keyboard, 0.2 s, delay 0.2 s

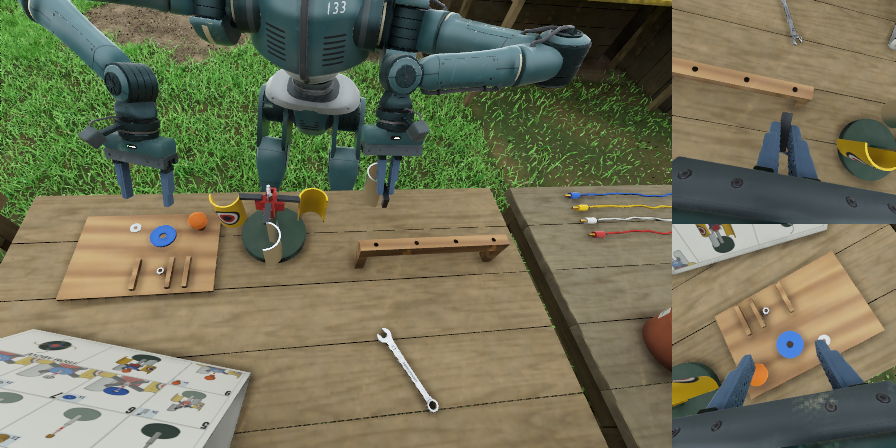R -327 529 386, -8 88 -46, -98 0 18, 74. L 147 485 408, 4 88 -48, -100 0 -7, 11. Base. Camera 1462, 8 84 54, 100 -10 0

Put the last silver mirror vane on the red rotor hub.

L> a41 r13 w14 e1 x11
